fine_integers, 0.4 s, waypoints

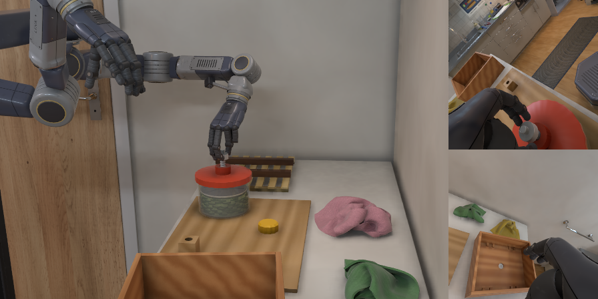R 564 -111 444, 0 0 -100, 100 0 0, 96, tips 15 -12 123, 21 106 124, 4 106 125, -13 107 122, -28 104 102. L 476 381 170, -1 1 -100, -4 100 1, 33, tips 15 -22 124, 24 -70 125, 6 -70 125, -10 -43 57, -22 -41 52. Base. Camera 1324 -930 639, -52 81 -28, 85 53 -3
56409,-11095,44448,-22197,-22213,65,9600,1496,-1202,12307,2111,10563,12425,395,10632,12533,-1254,10667,12163,-2813,10436,10223,47620,38050,16951,676,-31358,-80,3324,1487,-2205,12400,2439,-7029,12543,561,-7029,12495,-1006,-4261,5654,-2184,-4116,5151,0,0,0

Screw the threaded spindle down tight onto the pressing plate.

56282,-11072,44513,-22214,-22226,62,9600,1492,-1200,12307,2112,10562,12425,393,10631,12533,-1256,10666,12164,-2815,10434,10224,47377,38067,17138,13590,-28275,-84,3987,1517,-1910,12399,2339,-7429,12543,662,-7428,12496,-997,-4236,6336,-2175,-4003,5737,-12,7,5
